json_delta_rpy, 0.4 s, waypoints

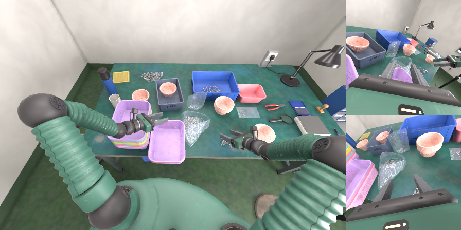R 559 -183 167, 54 51 -67, 62 -78 -9, 65. L 515 201 249, 73 -59 -36, -56 -81 18, 46. Base. Camera 102 21 916, 55 16 -82, 28 -96 0

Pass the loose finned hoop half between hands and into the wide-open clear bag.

{"right": {"position": {"x": 24.9, "y": -13.6, "z": -29.7}, "rotation": {"roll": -7.3, "pitch": 4.1, "yaw": -10.7}, "grip": 0.53}, "left": {"position": {"x": 12.3, "y": -93.9, "z": -21.9}, "rotation": {"roll": -4.3, "pitch": 6.0, "yaw": -3.1}, "grip": 0.32}, "base": {"forward": 0.0, "left": 0.2, "turn_left": 0.0}}
